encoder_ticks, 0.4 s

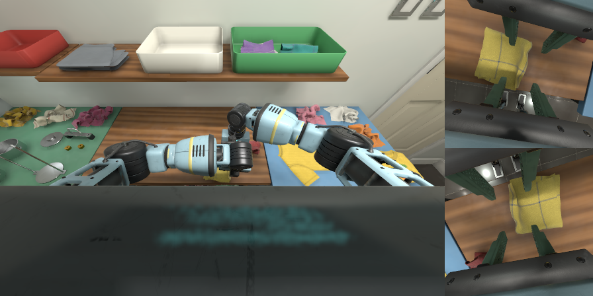R joints 71 14 -82 73 74 -83 -119, 458 -43 866, -12 8 -99, 6 100 7, 48. L joints 65 5 -90 94 41 -94 85, 377 -37 867, 29 7 -95, -5 -99 -9, 48. Torso joints 519. Base. Head 0 54. Camera 81 0 1434, 58 0 -81, 0 -100 0
2853,2210,1111,2878,2889,1102,691,48,2786,2110,1024,3123,2512,983,3014,48,519,0,0,2048,2049,2667

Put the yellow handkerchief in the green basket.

2828,2200,1103,2849,2869,1137,672,48,2762,2103,1010,3086,2488,1016,3010,48,520,0,0,2048,2048,2666
